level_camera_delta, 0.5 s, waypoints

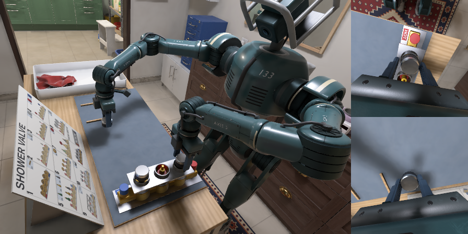R -213 571 692, 0 100 -1, 49 0 -87, 42. L 91 528 476, 0 100 0, 49 0 -87, 55. Base. Camera 649, 8 59 80, 99 -13 0

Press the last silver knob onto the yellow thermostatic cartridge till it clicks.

R564451435500501500490 L515444490500500500515 B500500500
